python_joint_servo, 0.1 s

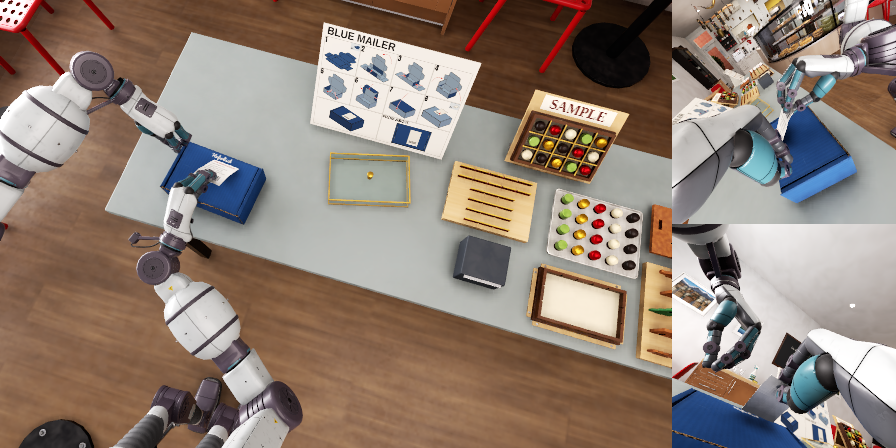R joints 34 8 -55 101 -78 -67 84, 690 91 951, 89 -13 -44, 42 -13 90, 0, tips 21 48 152, 29 63 155, 6 66 153. L joints 67 35 -40 73 92 -88 -71, 758 210 941, -1 -9 -100, 8 99 -9, 0, tips 21 -50 153, 30 -64 155, 6 -63 154. Torso joints 519. Base. Camera 375 -328 1936, 29 6 -96, 29 -96 2
right.servo_j([0.586, 0.141, -0.960, 1.758, -1.359, -1.165, 1.465])
right.gripper.move(0.000)
right.move_thumb(0.021, 0.048, 0.152)
right.move_index(0.029, 0.063, 0.155)
right.move_middle(0.006, 0.066, 0.153)
left.servo_j([1.175, 0.610, -0.696, 1.279, 1.610, -1.537, -1.238])
left.gripper.move(0.000)
left.move_thumb(0.021, -0.050, 0.153)
left.move_index(0.030, -0.064, 0.155)
left.move_middle(0.006, -0.063, 0.154)
torso.move(0.519)
base.move(0.000, 0.000, 0.000)

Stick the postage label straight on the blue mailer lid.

right.servo_j([0.571, 0.139, -0.968, 1.724, -1.390, -1.171, 1.511])
right.move_thumb(0.023, 0.062, 0.147)
right.move_index(0.029, 0.052, 0.150)
right.move_middle(0.006, 0.062, 0.152)
left.move_thumb(0.022, -0.052, 0.152)
left.move_index(0.030, -0.062, 0.154)
